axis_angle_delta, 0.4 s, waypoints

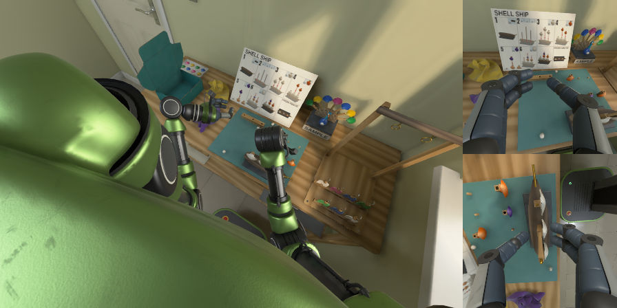R 434 56 960, 0 -12 -99, -100 -1 0, 33, tips 0 -26 146, 12 25 147, -12 24 146. L 482 315 1065, 88 -15 -46, -17 -99 0, 21, tips 0 20 145, 12 -19 147, -12 -18 147. Base. Camera 84 35 1605, 37 24 -90, 55 -84 0

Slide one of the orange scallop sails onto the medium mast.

right position: 0.9 -10.4 4.2; rotation: 1.00 -0.06 0.05 10.5; gripper: 3.3; thumb: 0.0 0.0 0.0; index: 0.0 0.0 0.0; middle: 0.0 0.0 0.0
left position: 0.0 0.0 0.0; thumb: 0.0 0.0 0.0; index: 0.0 0.0 0.0; middle: 0.0 0.0 0.0
base: 0.0 0.0 0.0
